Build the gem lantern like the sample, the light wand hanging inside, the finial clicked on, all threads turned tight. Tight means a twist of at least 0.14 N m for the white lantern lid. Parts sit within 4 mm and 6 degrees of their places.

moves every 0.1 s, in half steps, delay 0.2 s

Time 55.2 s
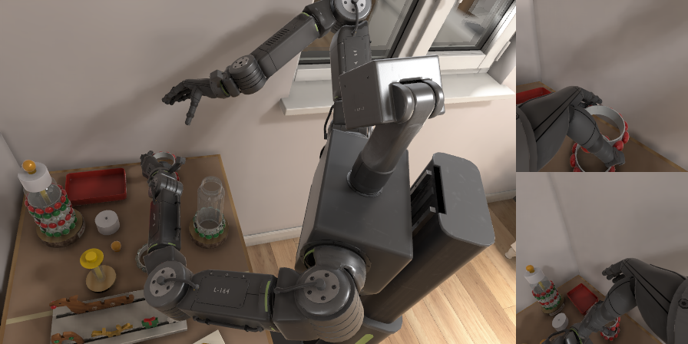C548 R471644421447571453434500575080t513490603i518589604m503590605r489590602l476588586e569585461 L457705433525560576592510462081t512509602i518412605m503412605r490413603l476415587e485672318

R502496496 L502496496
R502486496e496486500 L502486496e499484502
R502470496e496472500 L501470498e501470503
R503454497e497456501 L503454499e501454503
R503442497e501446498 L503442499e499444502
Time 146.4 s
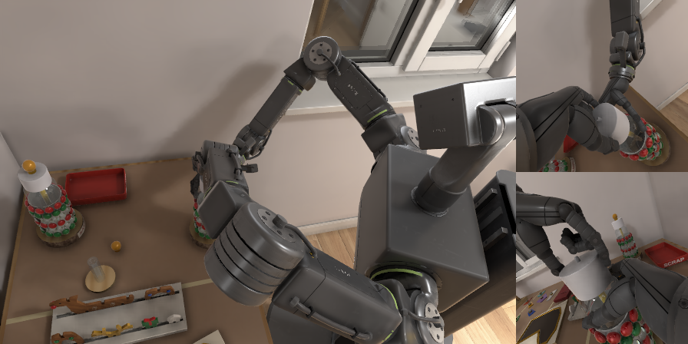C548 R496682387500534406400500500064t511498605i518575605m503576605r490577602l476589584e563616456 L496668388500600499518499402036t512495605i512429606m505464557r492466551l483467546e514593299

L502500496503628499500t500484499m500500498r500500498l500500498
L503500497501626498500e491572585
L503500499501620498500t499489499i501512499e507536603
Rr499499500 L505498498501586498500t500497500i501505500m500500501l500500501
L505498498500548500500t500501500i500501500r500500501
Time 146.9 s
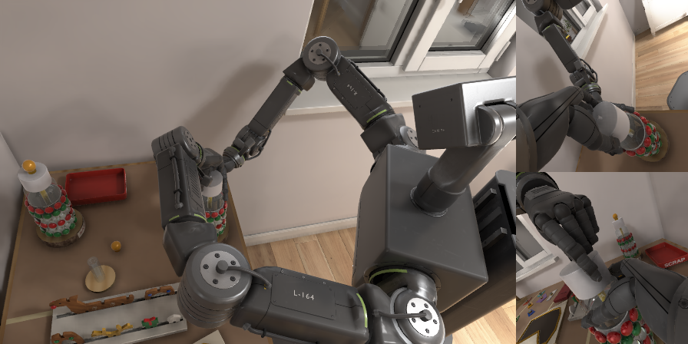C548 R496682386500534406400500500064t513499606i518575605m503577606r490577603l476589584e563616456 L495668387500600500434500425035t514493605i512427606m505464554r492467549l483467544e504621300

L503498497t500502500i500499500
Lt500502500i500498500
Lt500502500i500498500
L502500496500494500500t500503500i500497500
L503500499500468500500e497488471
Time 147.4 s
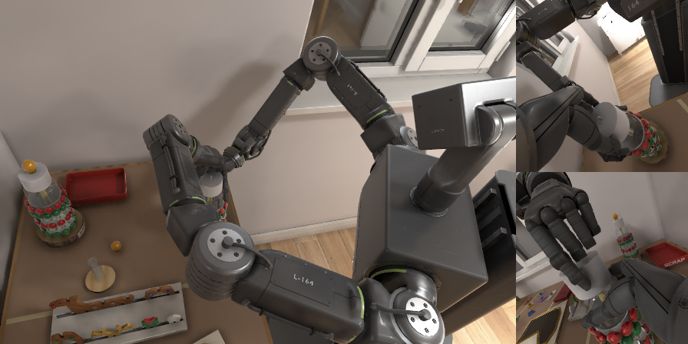C548 R496682387500534406400500500064t513499606i518575605m503577606r490577602l476589584e563616456 L495668387500600500415500447039t513496605i512425605m505464555r492467550l482467545e505623311

L502498496500438500500t499500500i500502500m500500507r499500506l500500505
L502498496500418500500t499497500i500504500
L502498494502414501500t499497500e500460431
L502498496503438499500i501500500
Lt500498500
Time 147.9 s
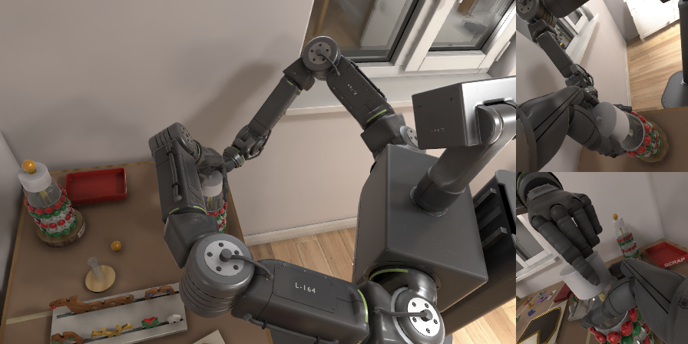C548 R496682387500534406400500500064t513499606i518575605m503577606r490577602l476589584e563616456 L495669388500600499438500421040t512497605i512425605m505464561r491467555l482467549e504620303

hold
Rt499512501 L501498498500504500500i500499500
L503498499500532500500t501501500i500503500
L503498499499562502500t501494500i500509500m500500499r500499499l500500499e497534549
L503500499500582500500t501487499i501516499m500500497r500500497l500500498
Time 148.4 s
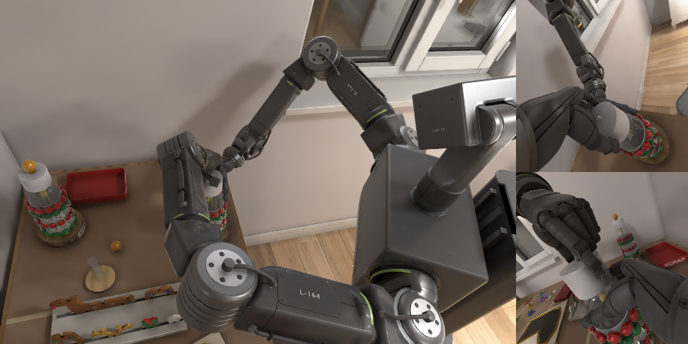C548 R496682387500534406400500500064t513499606i518575605m503577606r490577602l476589584e563616456 L495668387500600500454500411038t512495605i513425605m505464562r491467556l482467550e505616297

L503500499502586501500t500484499i501517499l501500498e506528580
L503500499503564499500t500484499i501518499m500500497r500500498l501500498
Lt500484498m500500497r500500498l501499498
L502498496500512500500r500500498
Lm500500497r500500498l500500498
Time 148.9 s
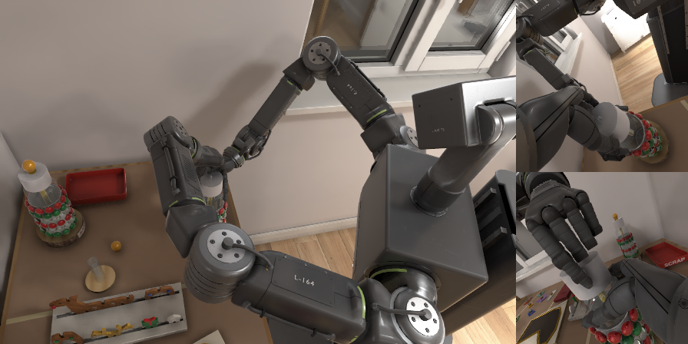C548 R496682387500534406400500500064t512499605i518575605m503577606r490578602l476589584e563616456 L495668388501600501416501445035t513493605i512428605m505463559r491466553l482467547e505622309

hold
Li502518498m500500498r500500498l500500498
Lm500500498r500499498
Rt501512501 Lt500488499i502514499r500500499
Lt500496500i500505500m500500501l500500501
L502500496499502502500t500501500i500499500r500500501
Lt500501500i499499500r500500501
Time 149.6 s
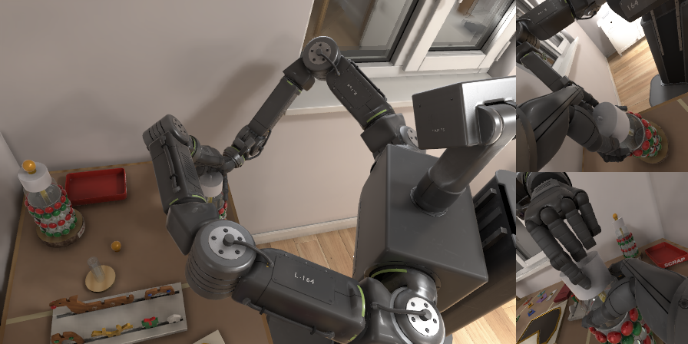C548 R496682387500534406400500500064t512499605i518575605m503577606r490578602l476589584e563616456 L495668388501600501415501447035t513493604i512427605m505463554r492466549l482466544e505622311

L503500497500500500500t500502500i500498500
Lt500502500i500498500
L501498498500492500500t500506500i500495500m500500501r500500501
L501498498500460500500i500496500m500500504r500500502l500500501e497484466
L501498498500420500500i501498500m500500505r500501502
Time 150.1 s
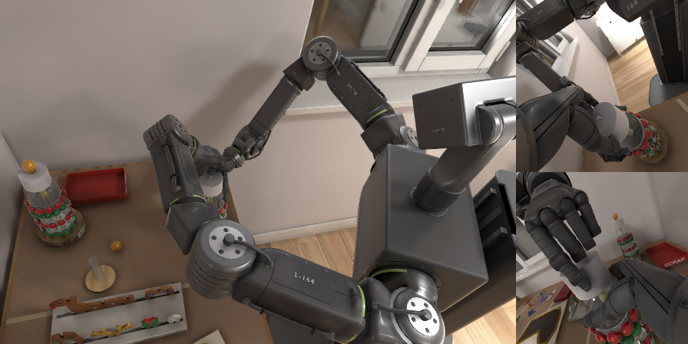C548 R496682387500534406400500500063t513500605i518575605m503577606r490577602l476589584e563616456 L495668387500600500415500448039t513495604i512424605m505463556r492466550l482466545e505622311

L502498496500392500500m500500505r500500502l500500501e501446414
L502498494502380501500i501500500r500500502l500500501
L503498497503376499500l500500501e530396448
L504498500503374499500t500497500i500504500m500500501r500499503l501501503
L503496499503376499500t500492500i500506500l501501503e581346535
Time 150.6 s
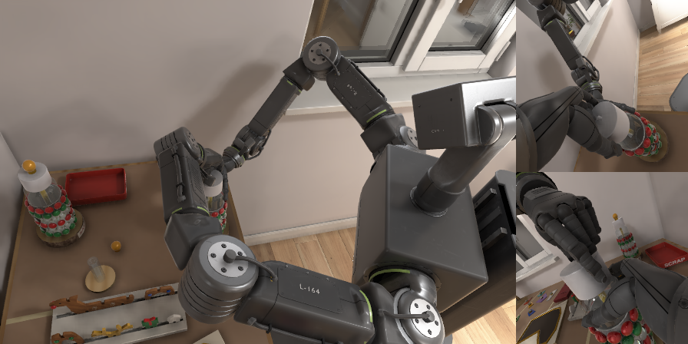C548 R496682387500534406400500500063t513500605i518575605m503577606r490577602l476589584e563616456 L495669388499600499454499411046t513501604i513421605m505464561r492467553l482466547e505614299

L503496497503384499500t500495500i500506500e605348576
L502496496503416499500t500496500i500506500e588394571
L500496496502454501500i500503500e550448542
Lt501492500i501508500m500500498r500500498l500500499
Lt501485500i501514500m500500497l500500498e493506495
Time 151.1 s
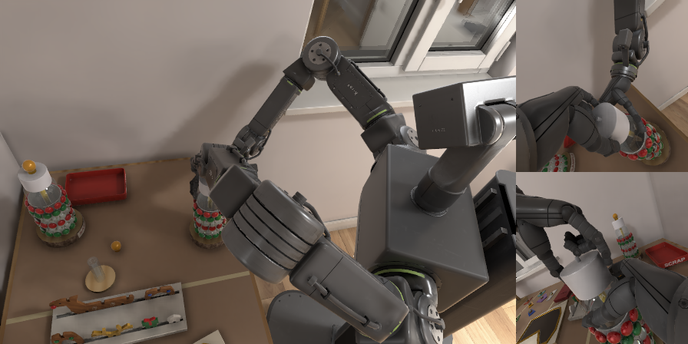C548 R496682387500534406400500500063t512500605i518575605m503577606r490578602l476589584e563616456 L496669388501600500535500407039t512496604i513427605m505464562r492466556l482467550e521585305

Lt501484499i501516499r500500497l501500498
L503498499500502500500t501482499i501518498m500500497l501500498
Lm500500497r500500498l501500498
Lr500500498l500500498
Lm500500497r500500498l500500498
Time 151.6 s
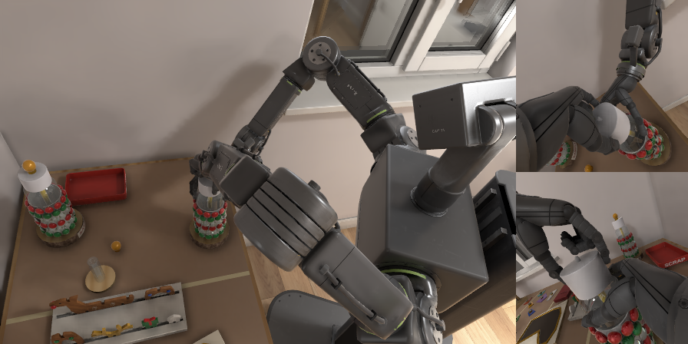C548 R496682386500534406400500500063t513500605i518575605m503577606r490577602l476589584e563616456 L495668387500600500542500409036t512494605i513429605m505464559r492466553l483467548e523584306

L502500496
L503500497500504500500m500500498r500500498l500500498
L503500497500514500500m500500498r500500498e469532474
L502498496502522501500
L500500496502528501500i501517498m500499498r500499498l500499499
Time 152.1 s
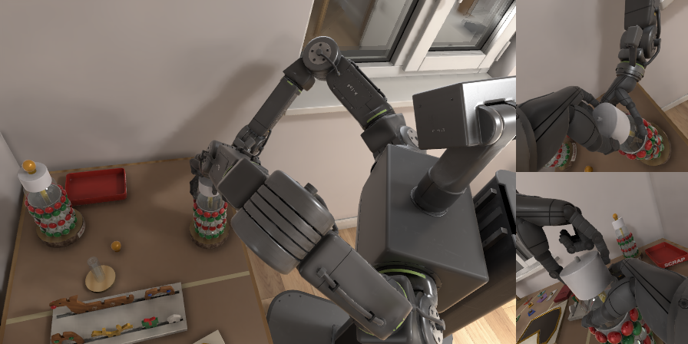C548 R496682387500534406400500500063t513500605i518575605m503576606r490577602l476589584e563616456 L496668388500600500541500409036t512495605i513429605m505463555r492466550l482467545e522584305

L500500496502530501500
L502500496500532500500
L501500498500532500500
L503500499500532500500r499499499l500499499
L501498498500532500500
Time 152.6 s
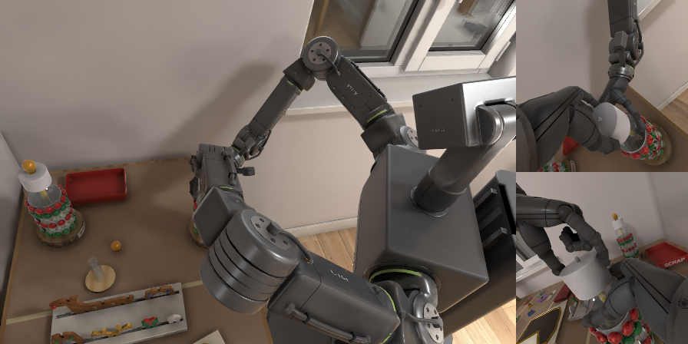C548 R496682386500534406400500500063t513500605i518575605m503576606r490577602l476589584e563616456 L495668387500600500521500402037t513495605i513429605m505462553r492465548l482466543e514595297

L503500497500532500500
Rt499512501m501496499r499498501 L502500496500530500500
L502500496500530500500
L501500498501530498500
Rt499512502r498499500 L501500498500532500500
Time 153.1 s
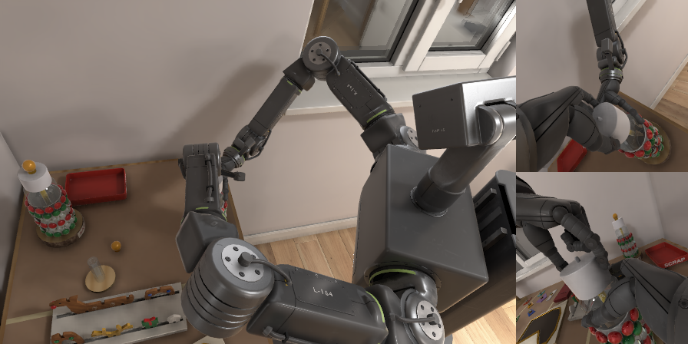C548 R496682386500534406400500500063t513500605i518575605m504576605r490577603l476589584e563616456 L495669388500600500498500400036t513494605i513429605m505462553r491464547l482465543e508606294

L503500499500532500500
L503500497500532500500
L503500497500530500500
L502500496500530500500t499483498e494524515
L501500498500532500500
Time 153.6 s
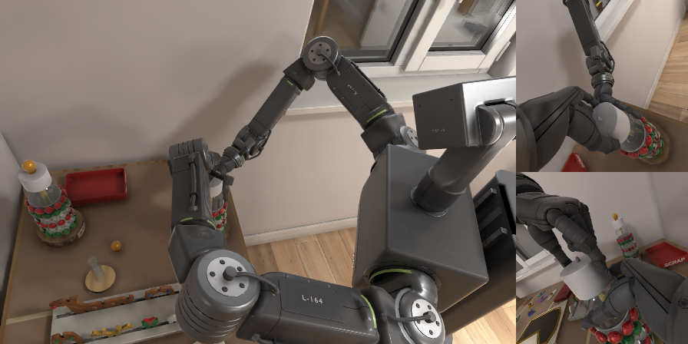C548 R496682386500534406400500500065t512498606i518575605m504577605r490578603l476589584e563616456 L495669388500600500478500403036t513494605i513429605m505462553r491464547l482465543e505614294

L501498498500532500500
L503500499500528500500
L503498499500522500500
L503500499500516500500t497484498
Rt501513502m500496500r499499500 L502498496500512500500
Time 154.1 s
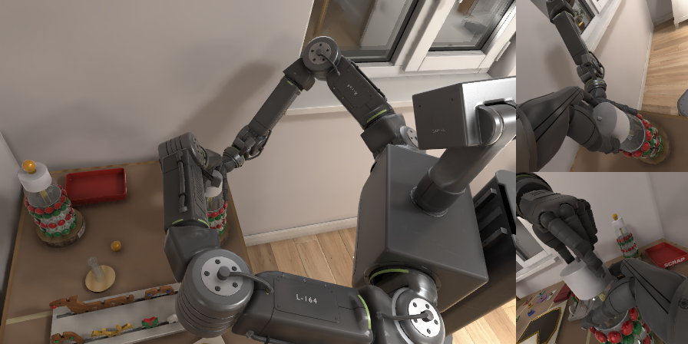C548 R496682387500534406400500500065t512498606i518576605m504577605r490578603l476589584e563616456 L495669387500600500457500410036t514494605i512428605m505462553r491464547l482465543e504619297

L502498496500512500500
L502498496500512500500
L501500498500512500500
L503500499499510502500
L503500497499510502500t496484498i503519498
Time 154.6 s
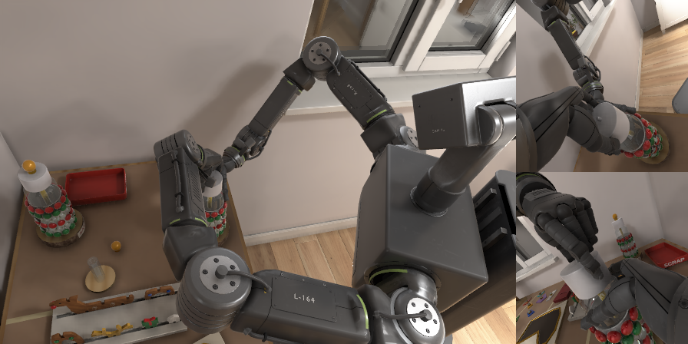C548 R496682387499534406400500501067t513497605i518576605m504577605r490578602l476589584e563616456 L495669387501600501447501415036t514494604i512428605m505462553r491464547l482465543e504621298

L503498497499512502500
L502498496500512500500
L501498498500512500500
L502500496500510500500
Lt495483498
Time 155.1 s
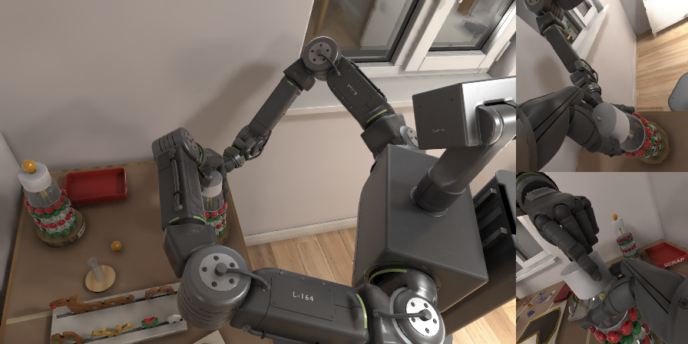C548 R496682387499534406400499501067t513497606i518576605m504577605r490578602l476589584e563616456 L495669388500600501442501419036t513494604i512429605m505462553r491464547l482465543e504622300

hold
R501498498500500500500t499513502i500488501 L501498498500500500500
hold
hold
hold
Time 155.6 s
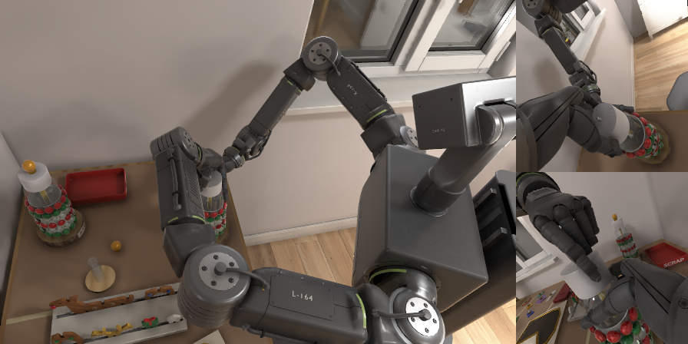C548 R496682387499534406400499501067t513497605i518577605m504578605r490578602l476589584e563616456 L495669388501600501439501421036t512494604i512429605m505462553r491464547l482465543e504623301

hold
Lt497489500i502512500
Lt499497500i500503500
L503500497t500501500i500499500
Lt500501500i500499500
Lt499502500i500498500
Lt499502500i500498500
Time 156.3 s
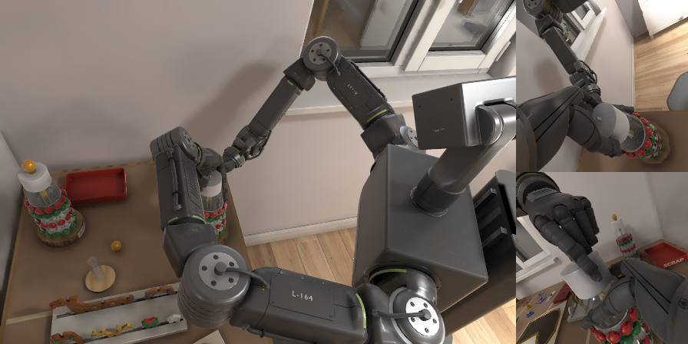C548 R496682387499534406400499501067t512497605i518577606m504578605r490578602l476589584e563616456 L495669388501600501439501421039t513496604i511427605m505462553r491464547l482465543e504623301

R503500497 Lt500506500i501494500m500501502r500500501l500500501
Lt500504500m500500505r500502503l500501502
Lm500500505r500501505l500502505
Lm500500505r500501503l500501503
L502490496m500500505
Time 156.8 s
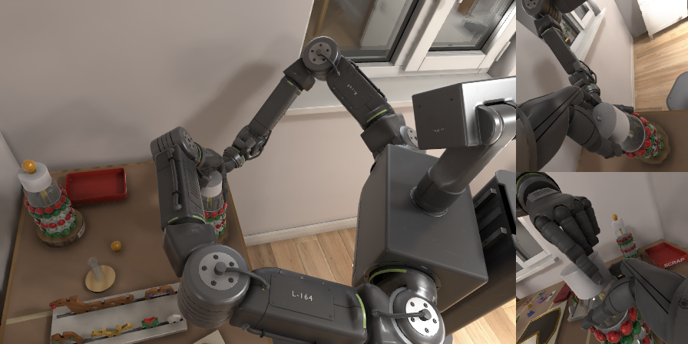C548 R496682387499534406400499501067t512498605i518577606m504578605r490578602l476589584e563616456 L495669388501600501439501421047t512501604i512421605m505463556r491466549l482466544e504623301

L502478496r500500502l501500501
L501460498m500500503
L503442499
L504428491499492497500r500500502l500500501
L506420474498478495500l500500501e508454471
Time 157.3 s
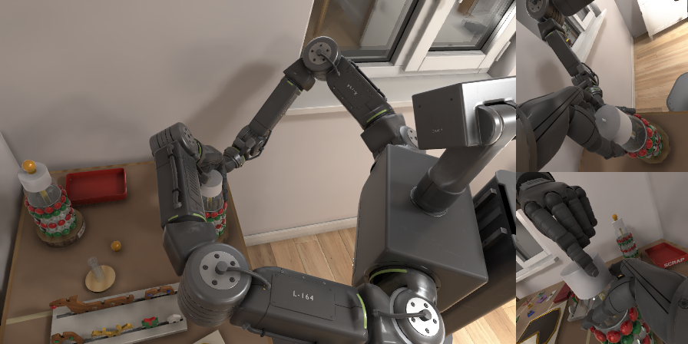C548 R496682387499534406400499501067t512498606i518577606m504578605r490578602l476589584e563616456 L495665388501600501439501421047t512501604i512421605m505463562r491466553l482467547e504622301

L508422456495464491500t500494500i500506500r500500502l500500503e511446446
L511434437493456491500t500488500i500512500
L512452425494454489500t500496501i500504501l501500501
L510468418496454488500t501491500i501509500m500500498r500500499l501500499
L509480415496454488500t500498500i500503500m500501500r500501500l501500500
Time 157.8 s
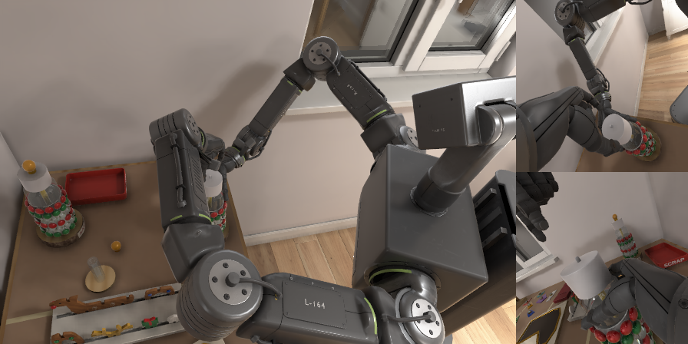C548 R496682387499534406400499501067t512498606i518577606m504578605r490578602l476589584e563616456 L497650380505600498456501410036t512494604i512429605m505463562r491466555l482467550e506612293

L506488416497454486500t500499499i500502499e525484407
L506494418497454486500t500499500i499500500m500500501r500500501l500500501e530486411
L502498421497454486500t500496500i500507500r500499500l500500499e533490414
L500504422499456487500t500498500i500501500l499500500e534500417
L496510425499456487500t500495500i501504500l500500499
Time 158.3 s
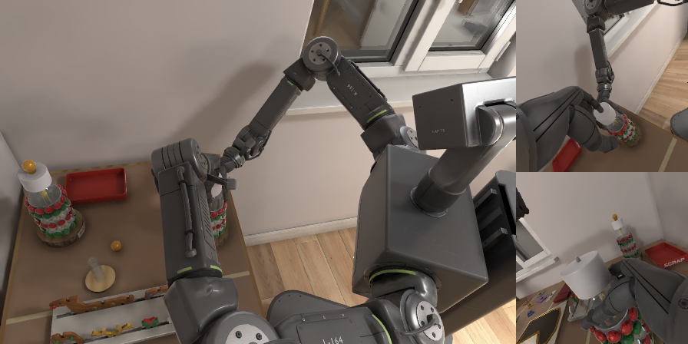C548 R496682386499534406400499501067t512498606i518577606m504578605r490578602l476589584e563616456 L498646363515599500489501401031t512491604i512432605m505464562r491466556l482467550e511608272

L494516426501454487500t500501500i500497500l500500501
L492520430501454487500t500501500
L489524433503454488500r500501500
L485528436503454486500
L481534440503454486500e535518445
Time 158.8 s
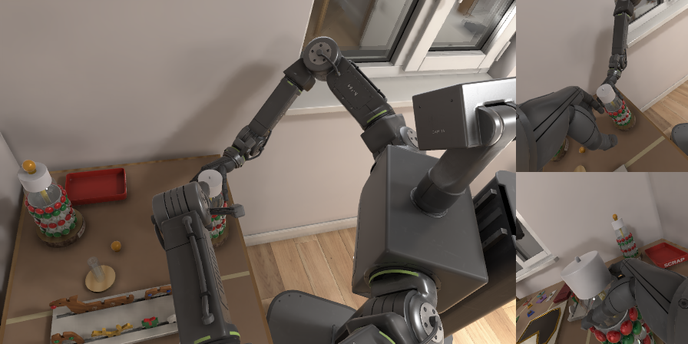C548 R496682386499534406400499501067t512498606i518577606m504578605r490578602l476589584e563616456 L497649347523597507523501403028t512489605i513433605m505463562r492466555l482467550e518609254

Rt501513502m499495500 L477538445505456489500
L472540454505456489500
L468544461506454490500
L465548468506454490500
L465550475508454490500
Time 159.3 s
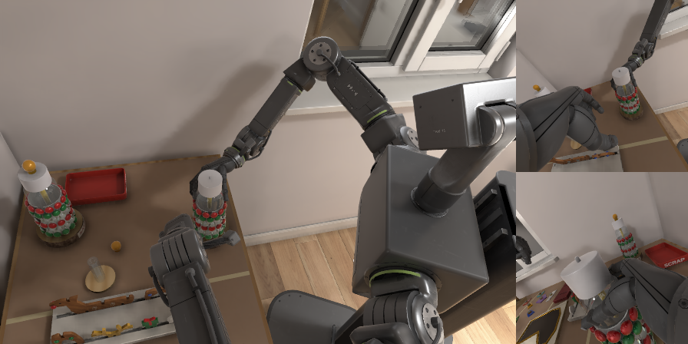C548 R496682386499534406400499501067t512498606i518577606m503578605r490578602l476589584e563616456 L492657336528594519554501416029t512489605i512433605m505463562r492467555l482467550e526613242

L463550480508454490500
L461550488509454493500
L459550494509454493500
L461550501509454493500e485518509
L460550507511454494500e484524508
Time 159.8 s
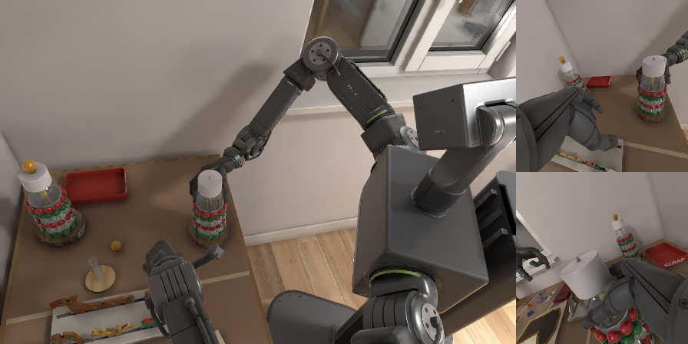C548 R496682386499534406400499501067t512498606i518577606m503578605r490578602l476589584e563616456 L484667332526590534579501439029t512489605i512433605m505463562r492467555l482467550e529618238

L459548511510454496500e477532514
L460546514512454496500e475528520
L458546517512452496500
L459546520513452499500
L460546524513452499500
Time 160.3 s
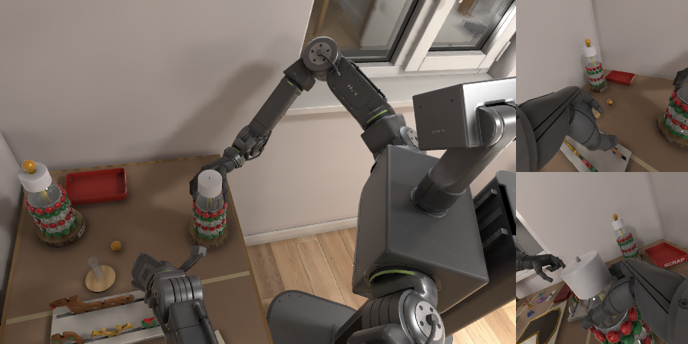C548 R496682386499534406400499501067t513498606i518577606m503578605r490578602l476589584e563616456 L474678334516586548595500468029t512489605i512433605m505463562r492467555l482467550e525623241

L459546526513454501500
L459546531513452501500
L458546533513452501500
L460546535514452502500
L459546537514452503500
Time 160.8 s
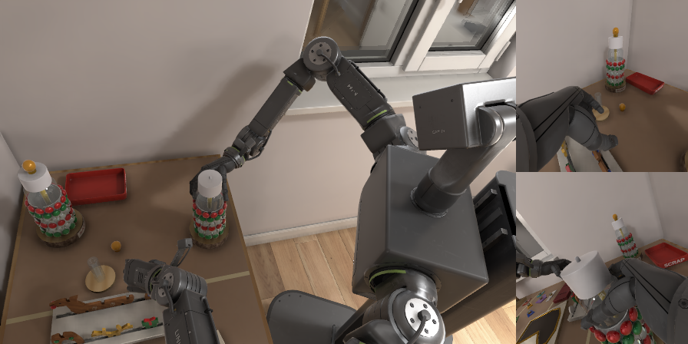C548 R496682386499534406400499501067t513498606i518577606m503578605r490578602l476589584e563616456 L465688340499581558600500502029t512489605i512433605m505463562r492467555l482467550e518631247

L458548539513452505500e463552569
L457548541513452505500
L458548543513452505500
L457550547511452505500
L456554549510452506500
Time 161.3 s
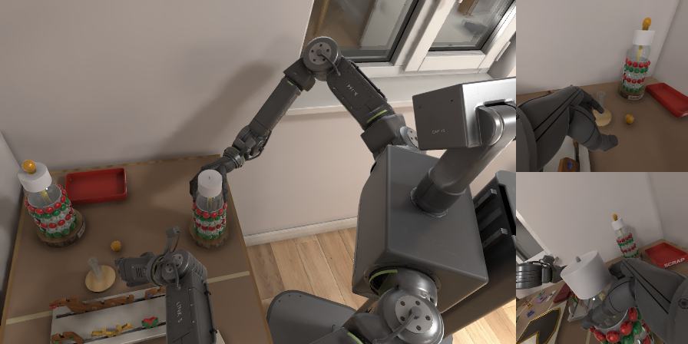C548 R496682386499534406400499501067t513498606i518577606m503578605r490578602l476589584e563616456 L456697347479576562595500532029t512489605i512433605m505463562r492467555l482467550e511642259

L458554550510454508500
L461550547510458508500
L469544539508466508500e501560587
L475536529505474504500e505550571
L483524519503482503500e507538551
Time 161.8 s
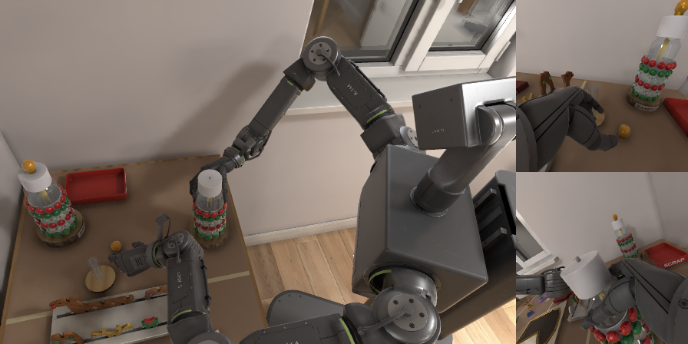C548 R496682387499534406400499501067t513498606i518577606m503578605r490578602l476589584e563616456 L445709358455569556578500563029t512489605i512433605m505463562r492467555l482467550e506655279

L492514510501488503500e506526533
L498506506e506518518
hold
hold
hold
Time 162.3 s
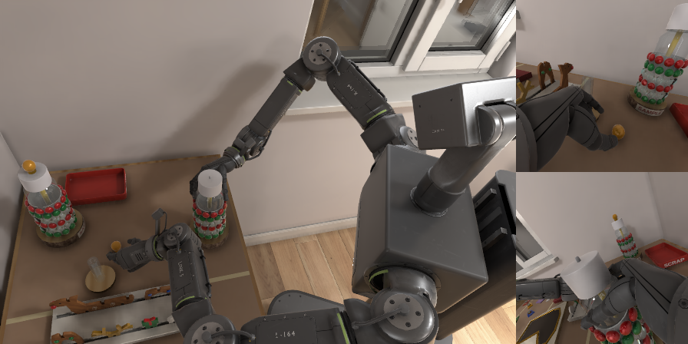C548 R496682387499534406400499501066t513498606i518577606m503578605r490578602l476589584e563616456 L441714361447567552571500571029t512489605i512433605m505463562r492467555l482467550e508662289

L492516510e507518520
L483532521e513534538
L479542526e519544549
L479540526e521542548
L483532519e517532542
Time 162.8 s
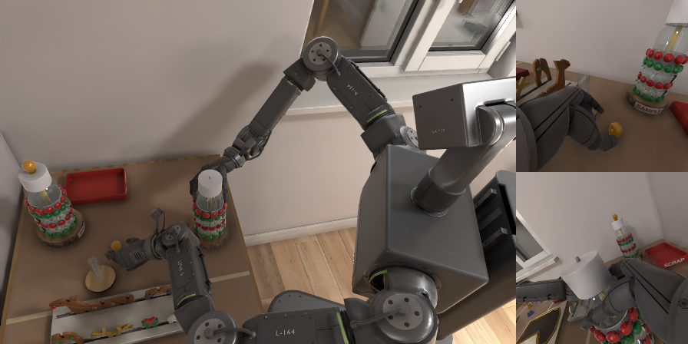C548 R496682386499534406400499501066t513498606i518577606m503578605r490578602l476589584e563616456 L439717364447567552571500571029t512489605i512433605m505463562r492467555l482467550e509665291

L488524513
L493512506
Rt499513502i499487500m501495500
L500500500
Lt500497500i500503500
